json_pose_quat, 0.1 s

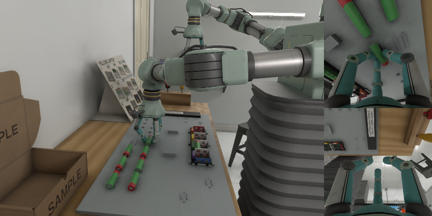R 426 -386 290, 0 0 -100, -49 -87 0, 28, tips 0 -22 147, 20 11 147, -19 11 147. L 560 23 28, 0 0 -100, 100 0 0, 15, tips 0 20 147, 9 -8 144, -10 -8 144. Base. Camera 450 828 376, 9 -96 -27, -99 -10 3
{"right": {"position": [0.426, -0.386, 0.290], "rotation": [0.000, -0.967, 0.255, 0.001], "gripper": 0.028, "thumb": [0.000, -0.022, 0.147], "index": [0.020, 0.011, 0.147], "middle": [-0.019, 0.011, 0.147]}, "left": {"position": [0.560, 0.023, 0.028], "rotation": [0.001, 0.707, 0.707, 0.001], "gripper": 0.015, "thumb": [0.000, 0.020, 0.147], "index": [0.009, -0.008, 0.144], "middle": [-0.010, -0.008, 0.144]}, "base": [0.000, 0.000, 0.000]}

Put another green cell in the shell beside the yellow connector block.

{"right": {"index": [0.019, 0.011, 0.146], "middle": [-0.020, 0.011, 0.147]}, "left": {"position": [0.561, 0.022, 0.049], "gripper": 0.000, "thumb": [0.000, 0.009, 0.141], "index": [0.002, -0.001, 0.139], "middle": [-0.003, -0.001, 0.139]}}
